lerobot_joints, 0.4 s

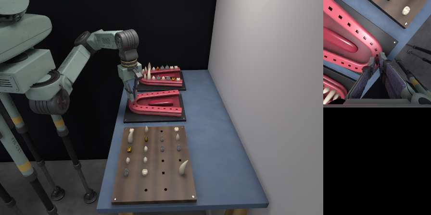R joints -90 105 61 126 60 103 4, 528 128 77, 0 0 -100, -74 -68 0, 10. Torso joints 570. Camera 770 -622 584, -12 80 -59, 99 14 -1
{"j1.pos": -90.2, "j2.pos": 105.0, "j3.pos": 60.5, "j4.pos": 125.8, "j5.pos": 59.7, "j6.pos": 103.5, "j7.pos": 4.1, "grip.pos": 8, "t1.pos": 570.3}

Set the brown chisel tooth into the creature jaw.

{"j1.pos": -92.4, "j2.pos": 106.9, "j3.pos": 64.0, "j4.pos": 127.7, "j5.pos": 60.4, "j6.pos": 98.6, "j7.pos": 5.7, "grip.pos": 0, "t1.pos": 568.8}
